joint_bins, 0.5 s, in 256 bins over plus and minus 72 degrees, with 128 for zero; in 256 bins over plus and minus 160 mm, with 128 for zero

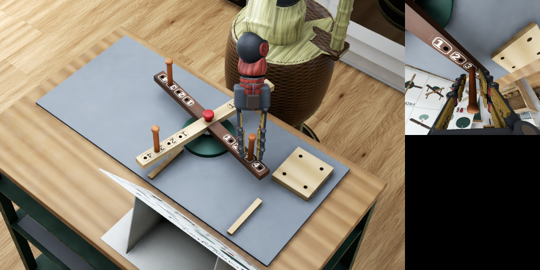R joints -23 -8 39 101 32 18 -46, 567 282 988, 41 36 -84, -66 75 -1, 32. Torso joints 148. Camera 1472 869 2346, -49 -41 -77, -64 77 0

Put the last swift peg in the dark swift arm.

131 113 116 139 113 143 142 135 128
